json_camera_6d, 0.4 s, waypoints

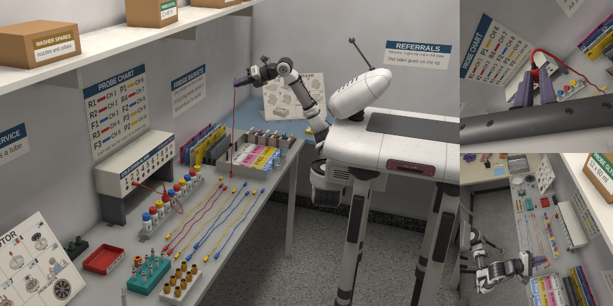R 34 -304 1995, -87 25 43, 48 24 84, 11. Base. Camera 1934, 0 -90 -43
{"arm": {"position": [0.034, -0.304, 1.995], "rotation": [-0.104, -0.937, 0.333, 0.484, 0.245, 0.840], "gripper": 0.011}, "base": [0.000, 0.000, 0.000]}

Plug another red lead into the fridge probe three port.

{"arm": {"position": [0.034, -0.304, 1.995], "rotation": [-0.104, -0.937, 0.332, 0.483, 0.245, 0.840], "gripper": 0.000}, "base": [0.000, 0.000, 0.000]}
